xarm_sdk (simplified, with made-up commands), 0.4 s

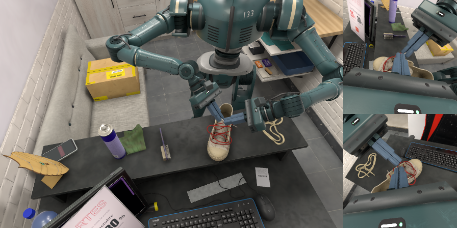R 462 -8 142, 45 60 -67, 80 -60 0, 2. L 478 23 145, 7 -88 -46, -100 -9 1, 0. Base. Camera 951 -30 785, -59 -19 -79, -20 98 -9
right.set_servo_cartesian([461.9, -7.5, 141.7, -179.7, -48.2, 52.9])
right.set_gripper_position(15)
left.set_servo_cartesian([478.4, 22.8, 145.1, 178.8, -62.6, -83.9])
left.set_gripper_position(0)
base.move(0.0, 0.0, 0.0)

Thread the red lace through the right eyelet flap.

right.set_servo_cartesian([468.8, -10.8, 141.7, -179.8, -48.3, 70.1])
right.set_gripper_position(0)
left.set_servo_cartesian([480.5, 21.7, 145.1, 179.4, -62.8, -91.7])
left.set_gripper_position(3)
